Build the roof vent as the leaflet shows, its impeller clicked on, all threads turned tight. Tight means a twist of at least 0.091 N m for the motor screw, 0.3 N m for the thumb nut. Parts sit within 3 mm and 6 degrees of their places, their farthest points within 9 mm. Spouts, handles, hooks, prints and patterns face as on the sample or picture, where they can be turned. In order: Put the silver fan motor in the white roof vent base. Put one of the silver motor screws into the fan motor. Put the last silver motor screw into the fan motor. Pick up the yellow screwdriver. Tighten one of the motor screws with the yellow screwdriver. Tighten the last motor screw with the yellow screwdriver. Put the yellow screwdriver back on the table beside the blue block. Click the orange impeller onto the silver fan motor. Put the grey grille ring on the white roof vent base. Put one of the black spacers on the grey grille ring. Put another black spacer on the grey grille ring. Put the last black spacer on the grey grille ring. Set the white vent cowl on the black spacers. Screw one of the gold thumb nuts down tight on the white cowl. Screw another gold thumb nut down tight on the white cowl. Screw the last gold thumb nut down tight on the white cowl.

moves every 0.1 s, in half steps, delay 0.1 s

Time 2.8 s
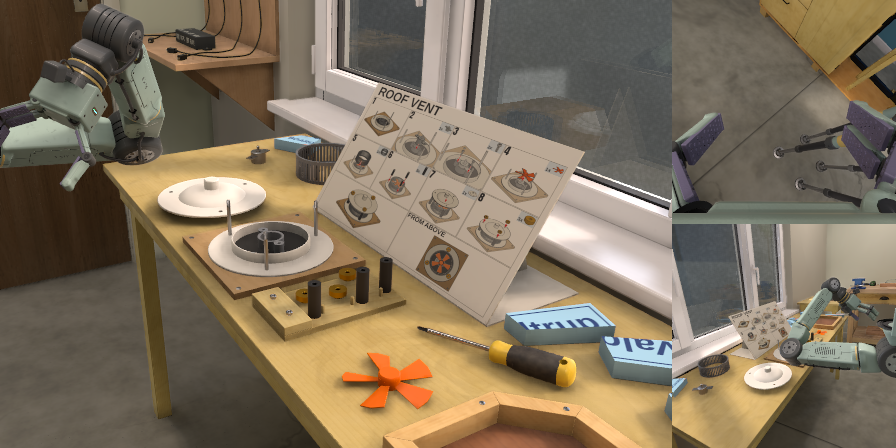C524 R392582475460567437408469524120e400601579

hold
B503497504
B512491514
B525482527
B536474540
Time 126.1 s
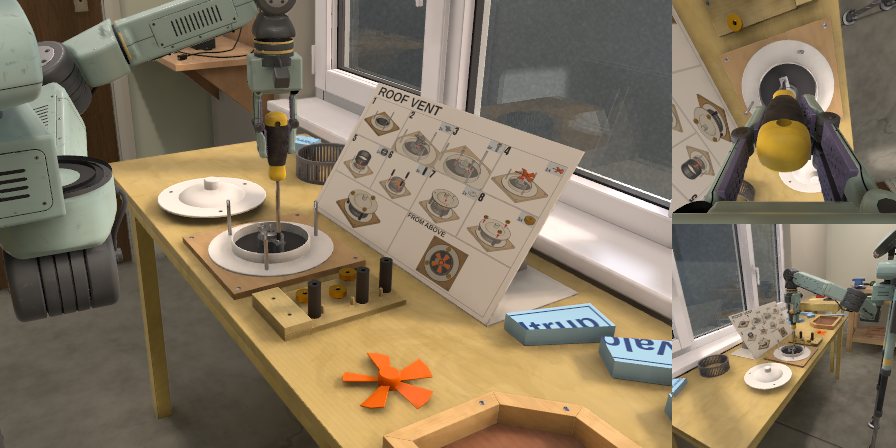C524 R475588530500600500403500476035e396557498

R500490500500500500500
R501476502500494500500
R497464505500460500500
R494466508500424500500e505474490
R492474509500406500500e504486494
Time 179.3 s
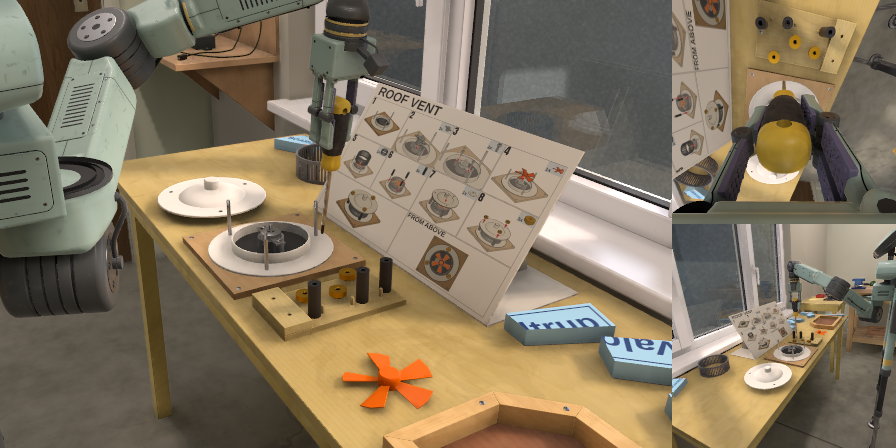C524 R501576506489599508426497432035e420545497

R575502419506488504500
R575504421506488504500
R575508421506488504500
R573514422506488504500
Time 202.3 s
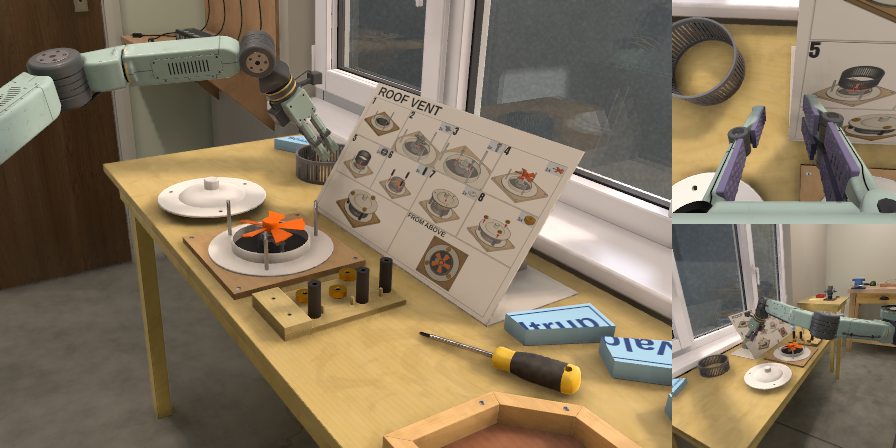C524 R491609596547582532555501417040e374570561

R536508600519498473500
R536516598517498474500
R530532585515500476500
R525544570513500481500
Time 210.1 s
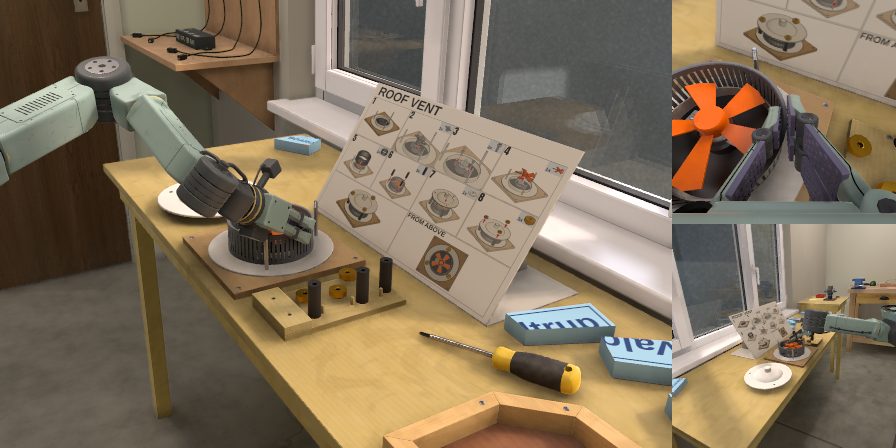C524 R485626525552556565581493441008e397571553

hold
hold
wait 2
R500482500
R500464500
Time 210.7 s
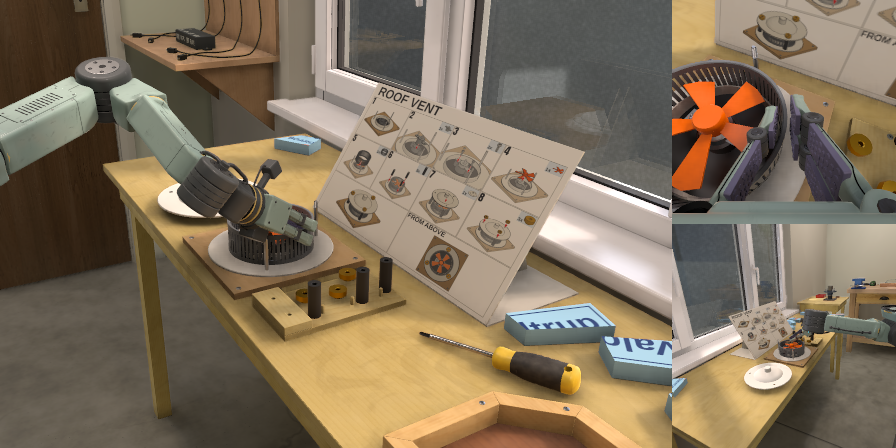C524 R485626525552556564581493441013e397572553

R500458500
R500464500
R500480500
hold
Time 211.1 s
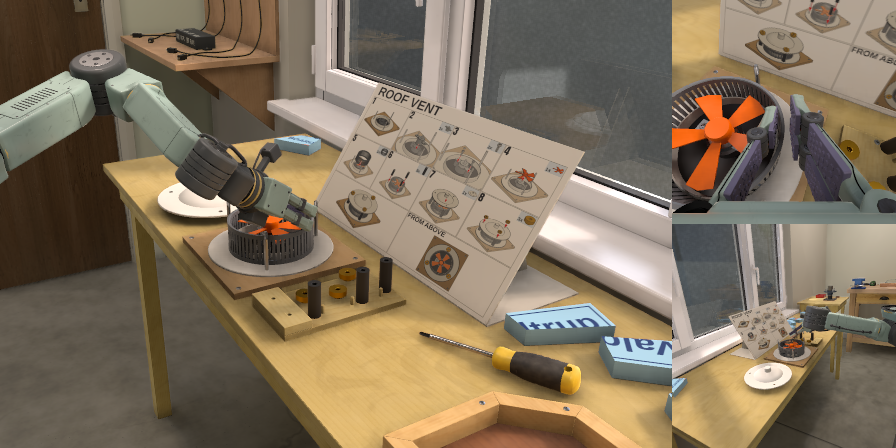C524 R485618525552556564580493441013e396568553

hold
hold
R502496487494500506518
R505492471485500511500
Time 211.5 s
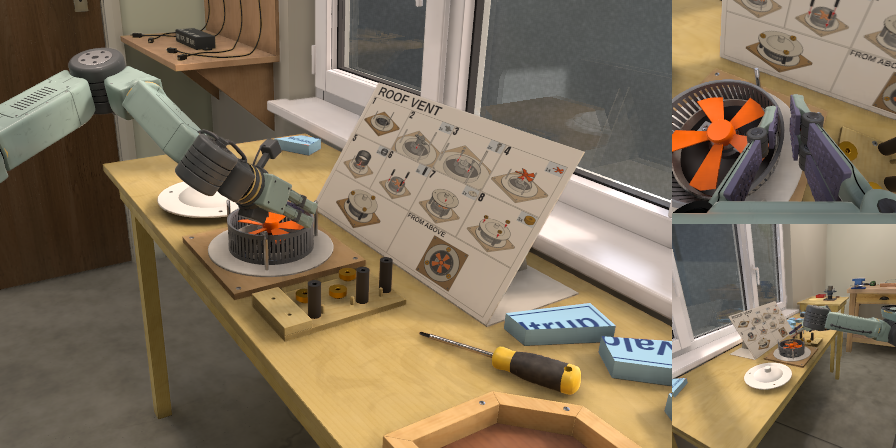C524 R485618524551557564581493441013e395568553

R509492457478500518500
R512496446475500521500
R512498439471500522500
R512500439471500522500
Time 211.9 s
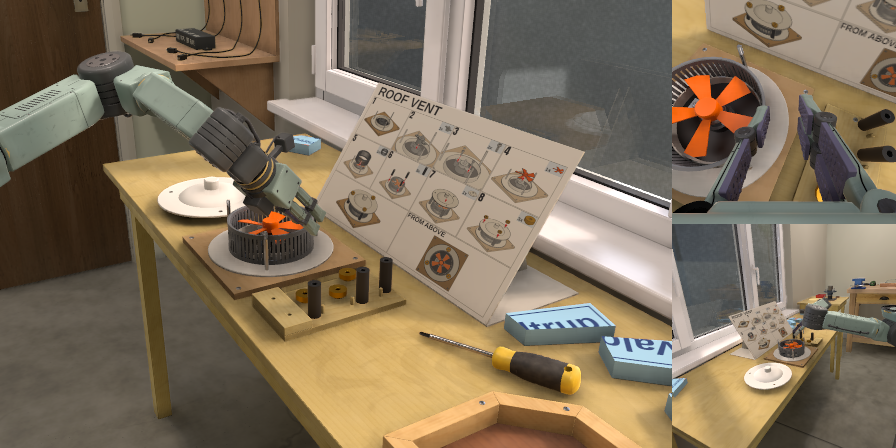C524 R487616514543573553582494442031e401568550

R511500442471500522500
R512502439469500523500e532492475
R513502441469498523500e532478469
R511500442471498522500e534492470
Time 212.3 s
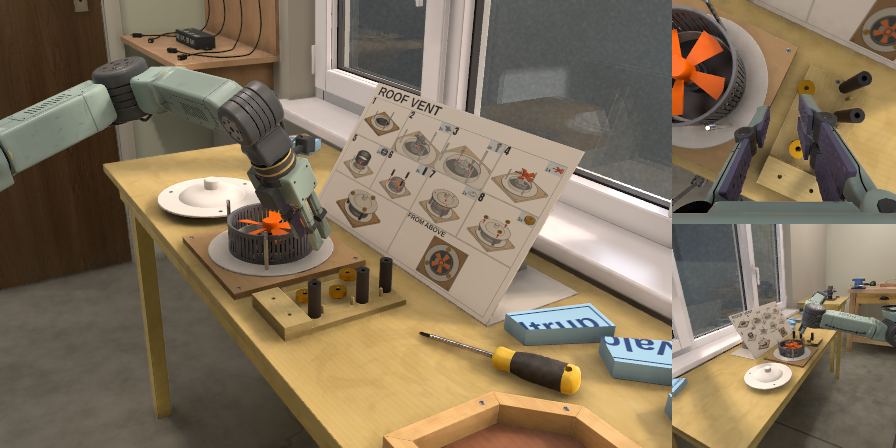C524 R490616501528589535583496444031e409569545

R512502439471500522500
R512504439469500523500
R511506442471500522500
R509510444473500521500e533512471
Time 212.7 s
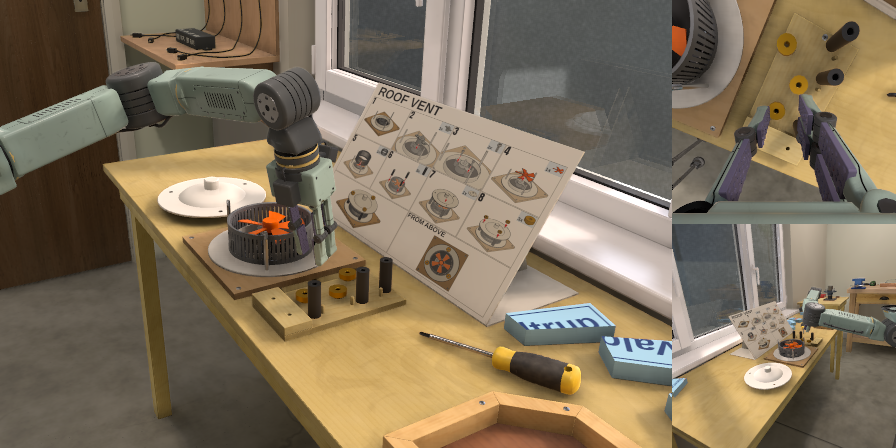C524 R492617490514598517583498445031e417570539

R507514458478500518500e522498476
R506514473487498511500e512498486
R502510487493500504500e508504493
hold
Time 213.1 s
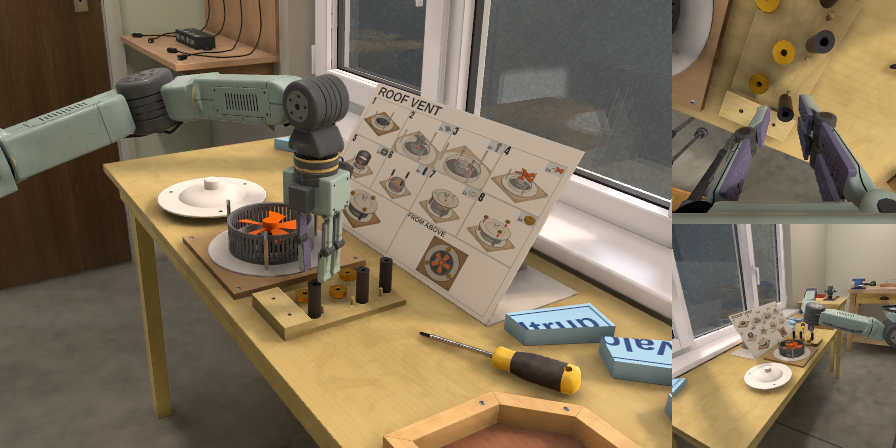C524 R493619480500600501584500446031e422572533

R500500500
hold
R500502500
R501518502
R503532501
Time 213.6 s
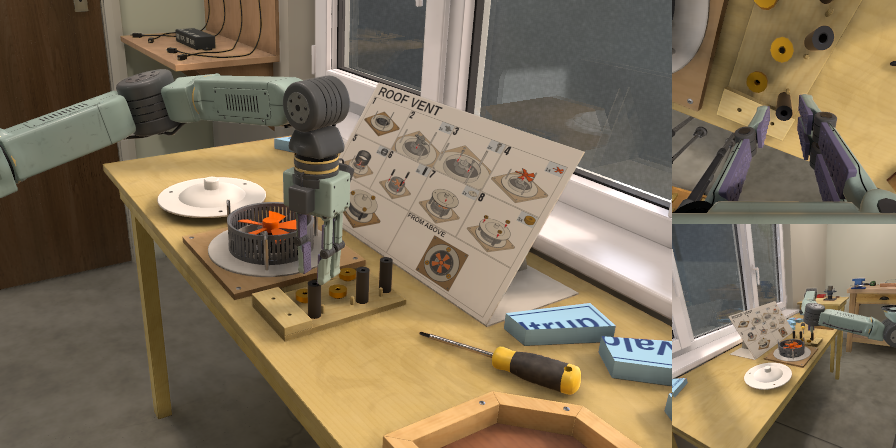C524 R493620479500600500584500445031e422572533

R500532500
R500524500
R500514500
hold
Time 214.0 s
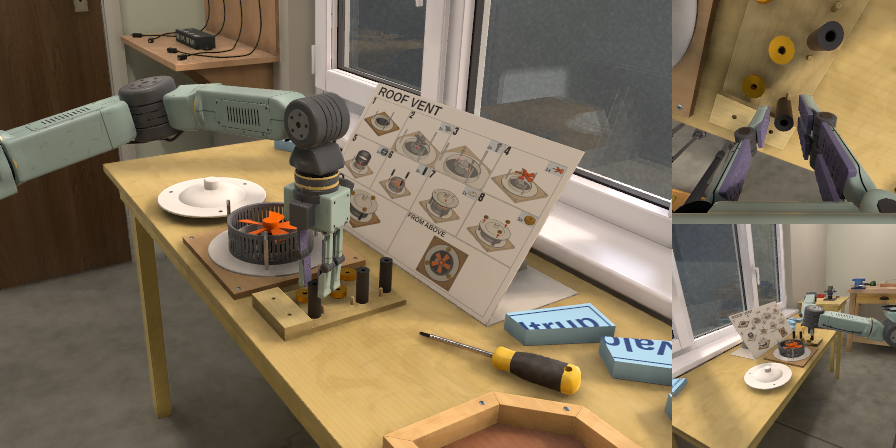C524 R494626480500600500584500445031e422575534

hold
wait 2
R500500500500500500477
hold
hold
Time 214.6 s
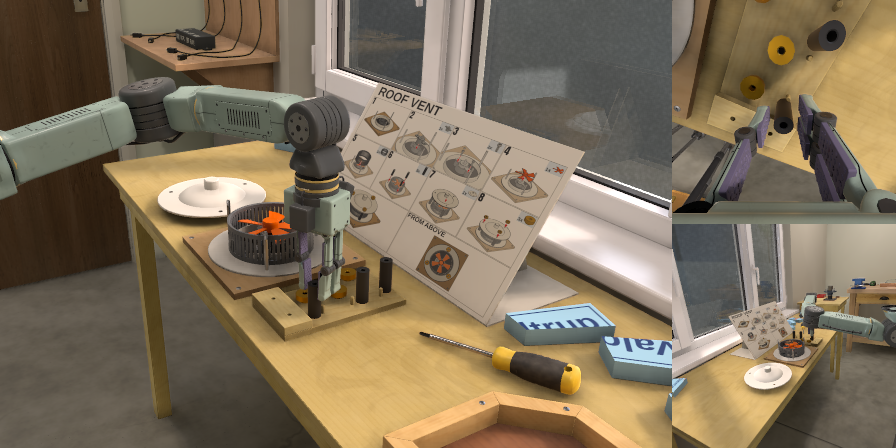C524 R494627479500600500584500445030e422575534

hold
hold
hold
hold
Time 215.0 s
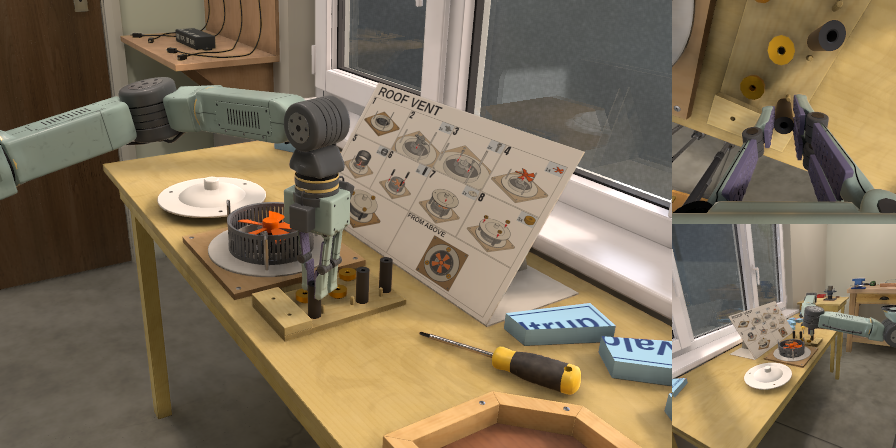C524 R494627479500600500584500445019e422575534

hold
R500484500
R499468504
R499456521
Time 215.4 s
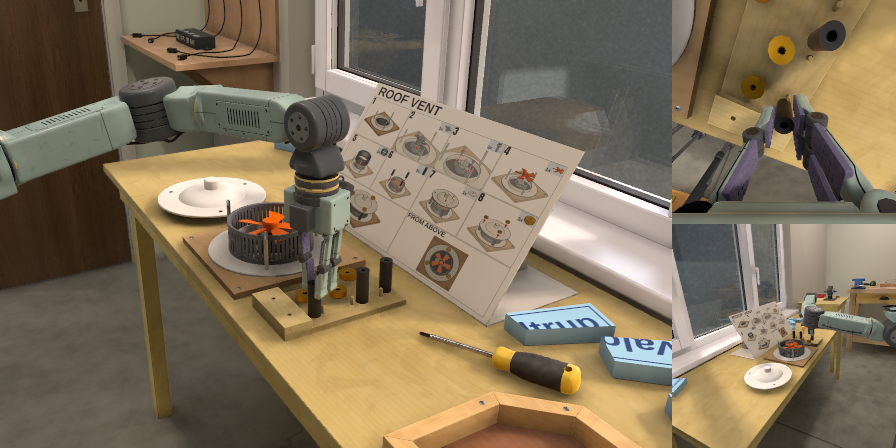C524 R494626480500600500584500445019e422575534

R498454545
R497456570
R497462589500498500500
R497470595
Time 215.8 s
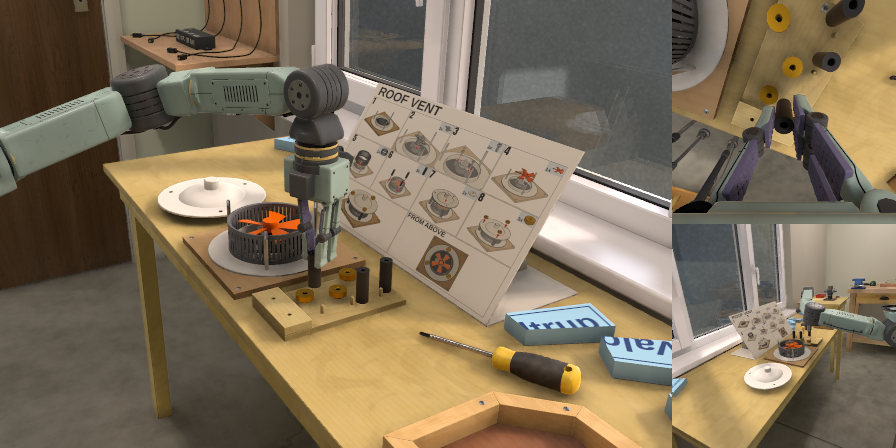C524 R493616489500600500584500445019e418570537

R497472595
R498474597
R498476597
R497478600
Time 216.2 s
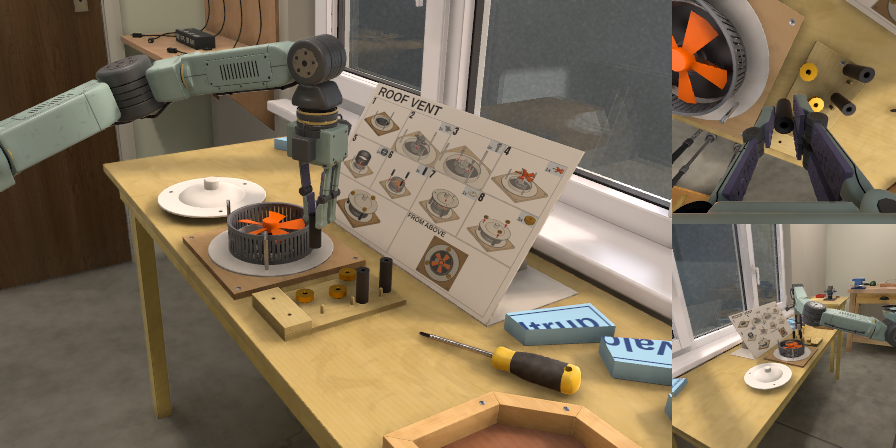C524 R493610507500600500584500446019e411568543

R496478598
R496480598
R497482600500498500500
R497486595
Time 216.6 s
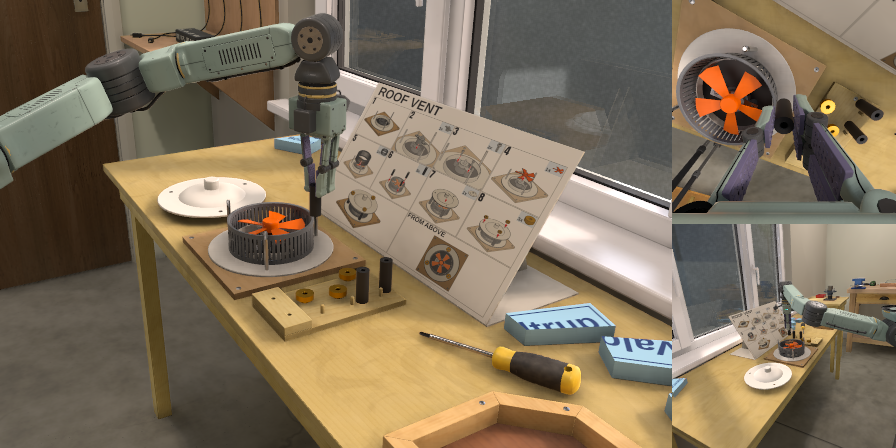C524 R492605531500600500584500446019e406566546

R498492585
R498506558
R499516530
R501514510
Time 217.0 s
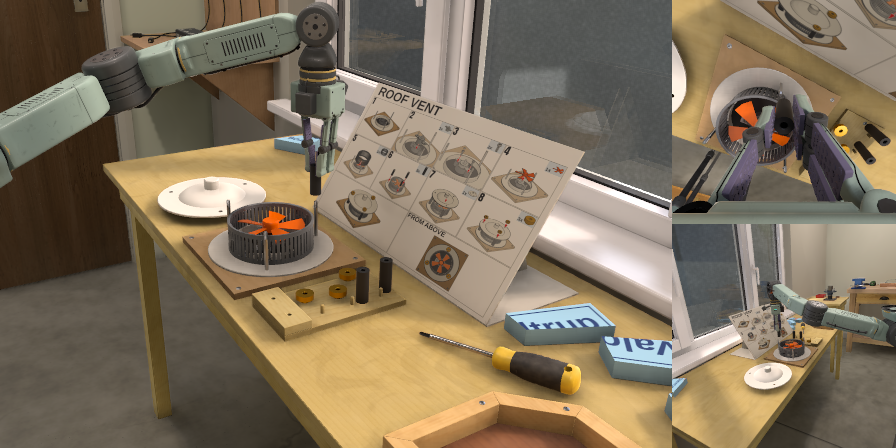C524 R492603548500600499585499447019e404566547

R501506502
hold
hold
R500504500
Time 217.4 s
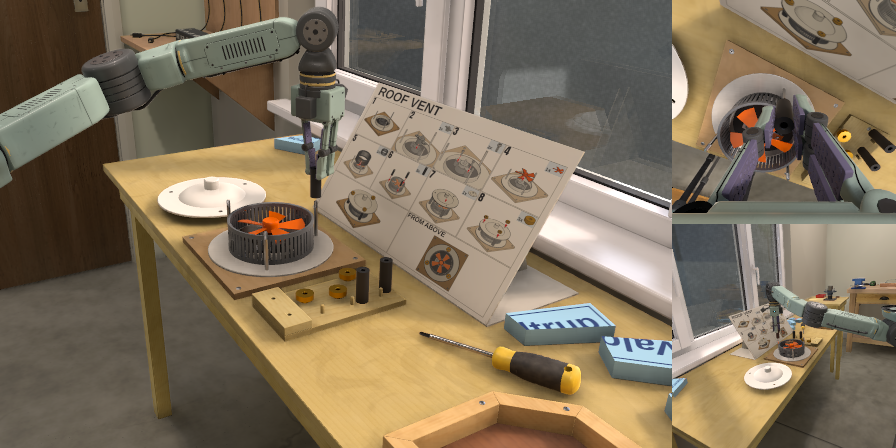C524 R492605550500600500585500447019e404567548

R500508500e499510503
R500512500e501512504
R500510500e499506503
R500510500e499506503
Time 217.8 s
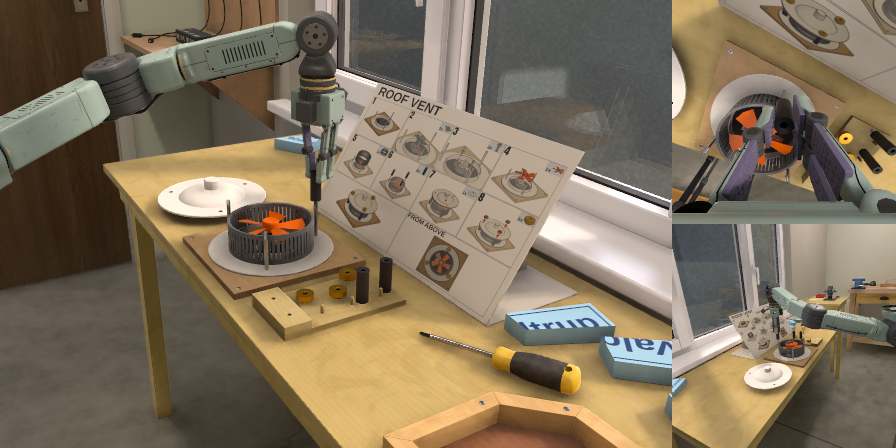C524 R492607550500600500585500447019e404568548

R500510500
hold
R500502500
hold
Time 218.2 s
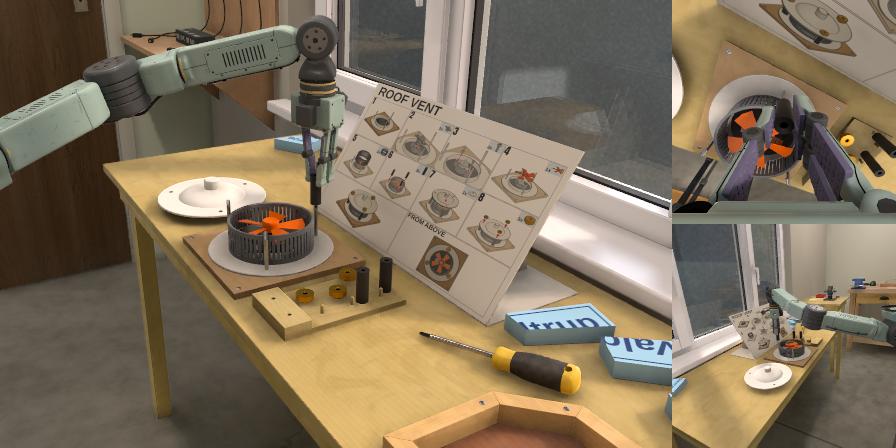C524 R492609550500600500585500447019e404569549

hold
R500516500
R500534500
R500546500
R500548500
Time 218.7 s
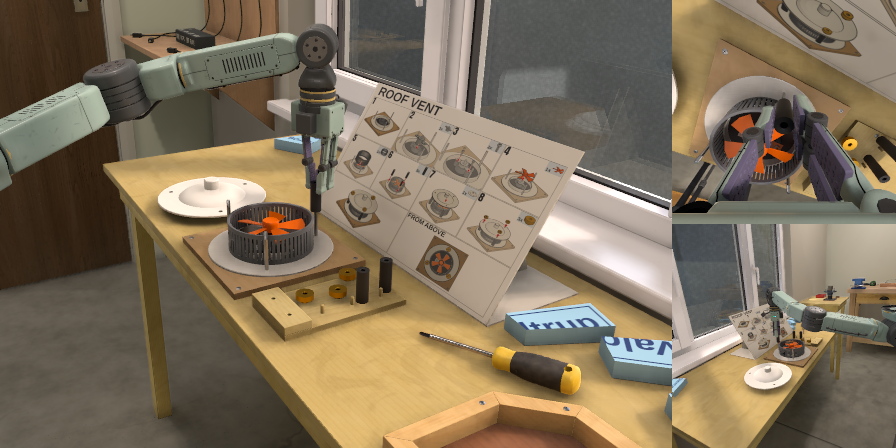C524 R492613550500600500584500447019e403571549

R500548500
R500544500
R500534500
R500522500
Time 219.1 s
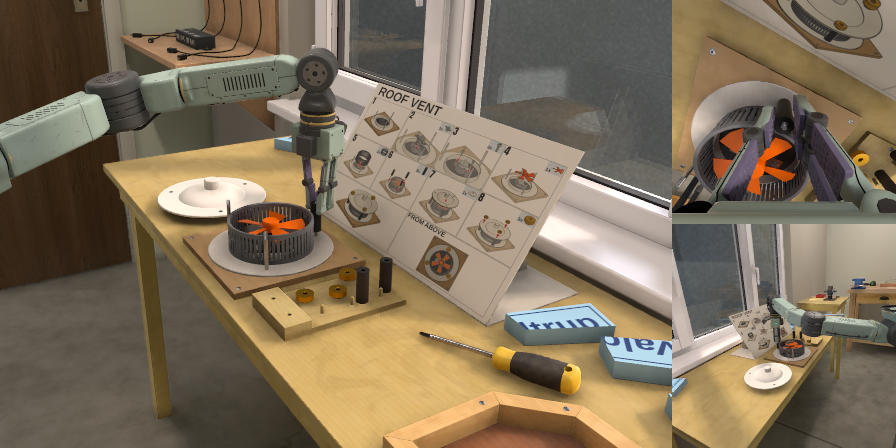C524 R492623550500600499585500447019e402576551

hold
R500504500
hold
hold
R500500500500500500510
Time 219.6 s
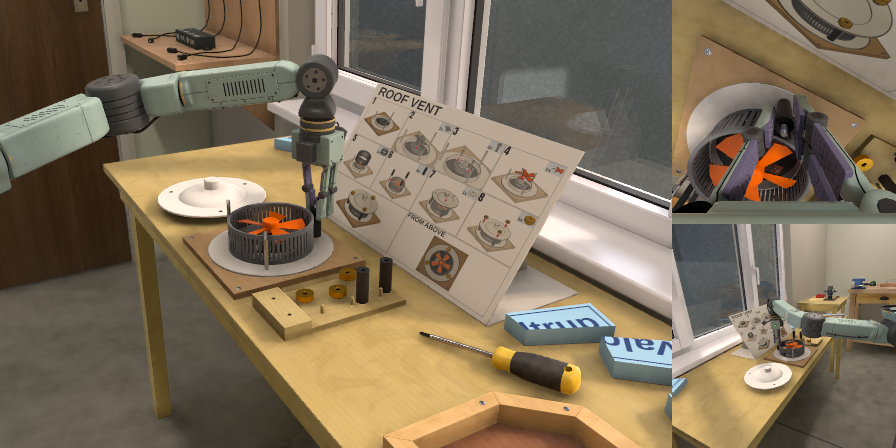C524 R492625550500600500585500447019e402578552

R500500500500500500506
hold
R500500500
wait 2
R500482500500500500506
